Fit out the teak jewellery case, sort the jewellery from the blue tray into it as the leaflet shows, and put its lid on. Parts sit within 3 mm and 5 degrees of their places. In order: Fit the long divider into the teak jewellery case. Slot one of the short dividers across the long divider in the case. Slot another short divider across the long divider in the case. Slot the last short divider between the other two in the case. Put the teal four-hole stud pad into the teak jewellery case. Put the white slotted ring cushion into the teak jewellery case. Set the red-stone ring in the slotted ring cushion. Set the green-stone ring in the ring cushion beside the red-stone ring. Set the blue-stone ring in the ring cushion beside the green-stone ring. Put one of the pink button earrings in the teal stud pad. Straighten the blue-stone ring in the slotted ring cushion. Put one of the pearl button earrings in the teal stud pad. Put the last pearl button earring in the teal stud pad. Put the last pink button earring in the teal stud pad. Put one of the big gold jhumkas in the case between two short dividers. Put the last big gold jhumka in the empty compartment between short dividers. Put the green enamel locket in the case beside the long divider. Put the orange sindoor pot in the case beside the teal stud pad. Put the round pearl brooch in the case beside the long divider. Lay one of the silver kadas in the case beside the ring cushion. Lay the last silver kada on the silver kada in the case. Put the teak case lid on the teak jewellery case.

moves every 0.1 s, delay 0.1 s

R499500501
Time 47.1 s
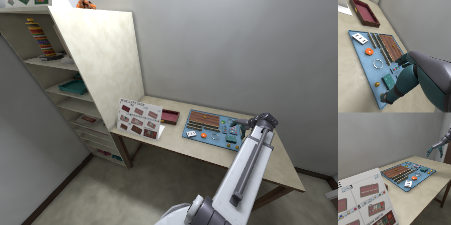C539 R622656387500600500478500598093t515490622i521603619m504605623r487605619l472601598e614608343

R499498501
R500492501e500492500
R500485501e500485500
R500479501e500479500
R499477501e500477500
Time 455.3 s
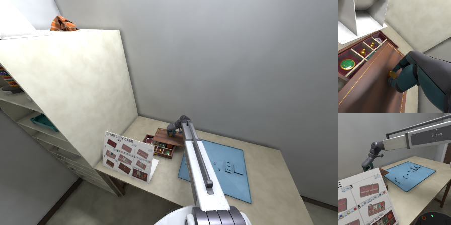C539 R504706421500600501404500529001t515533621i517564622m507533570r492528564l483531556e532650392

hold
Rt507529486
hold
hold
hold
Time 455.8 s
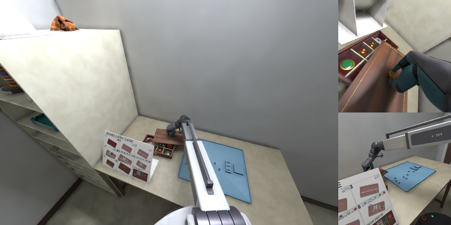C539 R504706421499600501404499529000t513533621i517564623m507533570r492528564l483531556e532651392

hold
R492500497500501500500
R484501492500502500500
R478503488500503500500t507529486
R474504486500504500500
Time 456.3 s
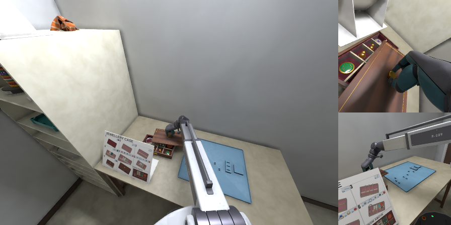C539 R500707419499600501405499530000t514533621i517564623m507533570r492528564l483531556e529651390

R469505484500504500500
R466505482499504500500
R468504484499504500500
R473504486500504500500
R479503489500503500500
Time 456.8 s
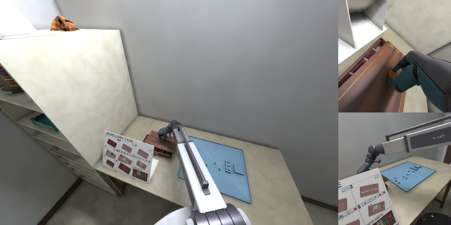C539 R486710412500600500407500536001t517532622i517564623m507533570r492528564l483531556e515653381

R483502491500502500500
R490503495500502500500
R495503497
R499502499
R500500500
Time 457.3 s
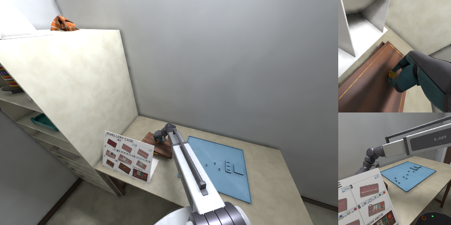C539 R476712407501600500409501541001t517532622i517564623m507533570r492528564l483531556e508654376

hold
hold
hold
hold
hold
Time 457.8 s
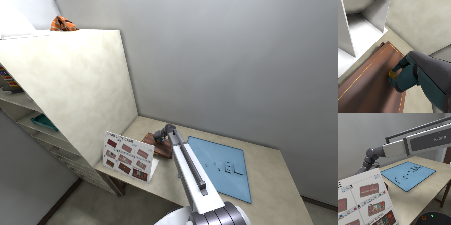C539 R476712407501600500409501541001t517532622i517564623m507533570r492528564l483531556e508655376

R501499501
hold
hold
hold
R501499501500496500500
R502501502500488500500
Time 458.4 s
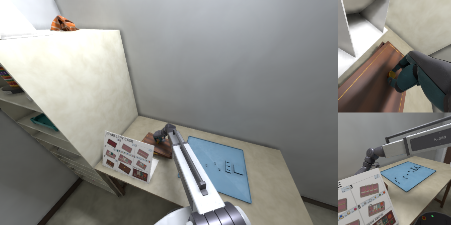C539 R476712407501600500409501541001t517532622i517564623m507533570r492528564l483531556e508655376

R502502502500487500500
R502503502
R501503500
R498502499
R498501499
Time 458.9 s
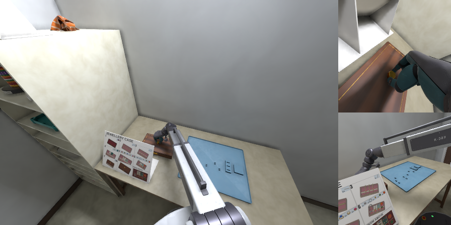C539 R476714407501600500404501528001t517533622i517564623m507533570r492528564l483531556e509656380

R500500500
R501502501
R501504501
R501504500
R501505500
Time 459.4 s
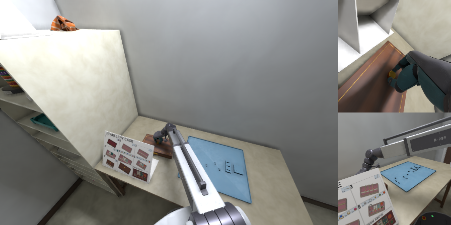C539 R476715407500600500404500528001t517533622i517564623m507533570r492528564l483531556e508657380

hold
R500499501
hold
hold
R501500500
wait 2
R501499501
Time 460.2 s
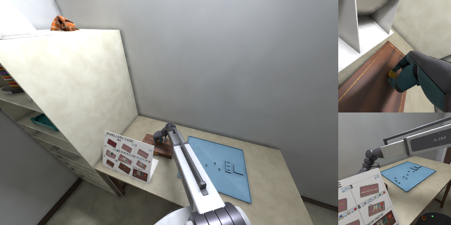C539 R476715407501600500404500528001t517533621i517564623m507533570r492528564l483531556e508657380

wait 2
R500499500
Rt503529486
R500500500t501515494i501484496r500500499
Rt501500500i500501500r500500499
Rt500499500r499500500
Rr499500500
Rt501500500i501500500r500500499
R501500501t500499500i500501500m500500501r500500501l500500501
Rt501496499i500504500
Ri500504500
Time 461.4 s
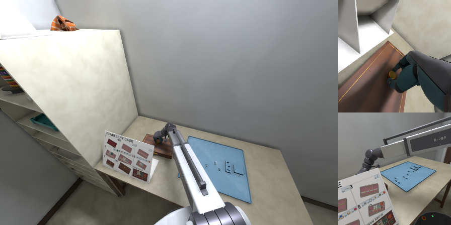C539 R476715407501600500404501528005t516530622i517567623m507533570r492528564l482531556e508657380

Rt500497500i500503500m500500503r500500502l500500502
Rt499497500i499502500m500502508r500500505l500500505
Rt499498501m500502509r500502509l500500509
Ri499500500m500503509l500501510
Rt499500500i499499500m500501504r500501505
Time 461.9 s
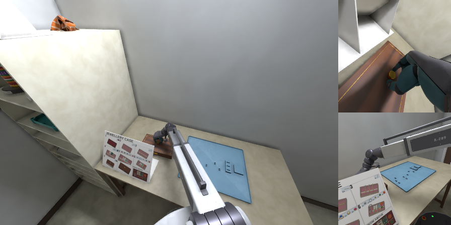C539 R476715407501600500404501528012t516525621i516571623m507534577r492529570l482531561e508657380

Rt499500500m500501503r500501503l500501502
Rm499501503r500501503l500501502
R501499500t500495500i500505500
R501496500t500491500i500509500m500501503l500500503
R501488501t500491500i500509500
R501477501m500500502
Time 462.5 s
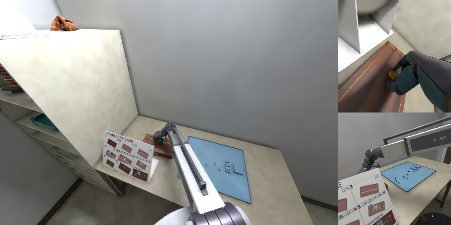C539 R476714407501600500404501528019t515521622i515574623m506536584r492531578l482533569e509656380

R501467500
R500458500
R500458501
R501465501
R501478501
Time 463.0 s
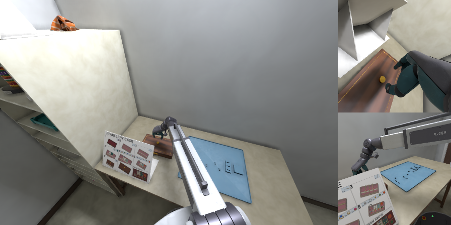C539 R476696407501600500404501528028t515515622i515579623m506536586r492531578l482532570e509641379

hold
hold
hold
hold
hold
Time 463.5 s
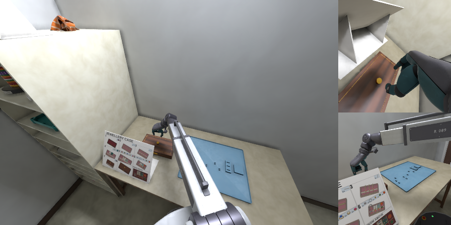C539 R476690407501600500404501528028t515515622i515579623m506536586r492531578l482532570e509637379

hold
hold
hold
hold
hold
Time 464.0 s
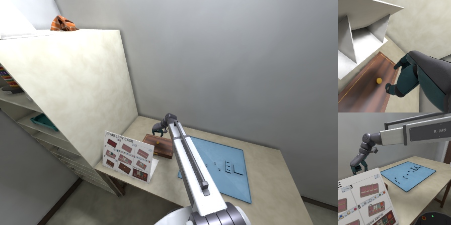C539 R476690407501600500404501528028t515515622i515579623m506536586r492531578l482532570e509637379

done
